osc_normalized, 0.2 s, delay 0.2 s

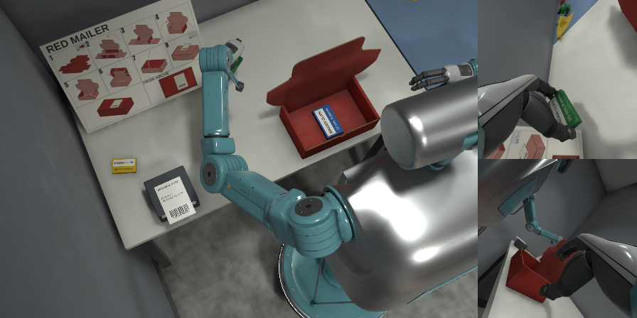R 316 -281 918, 22 73 -64, 18 62 77, 68, tips 15 5 124, 21 88 125, 4 88 125. L 628 171 901, 17 12 -98, -58 82 0, 80, tips 15 -2 125, 21 -98 127, 4 -96 125. Base. Camera -49 457 2122, 31 -15 -94, -43 -90 0

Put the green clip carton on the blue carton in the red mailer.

[0.000, 0.000, 0.000, 0.000, 0.000, 0.000, -0.42, 0.000, 0.000, 0.000, 0.000, 0.000, 0.000, 0.000, 0.000, 0.000, 0.000, 0.000, 0.000, 0.000, 0.000, 0.000, -0.34, 0.000, 0.000, 0.000, 0.000, 0.000, 0.000, 0.000, 0.000, 0.000, 0.004, -0.001, 0.000]
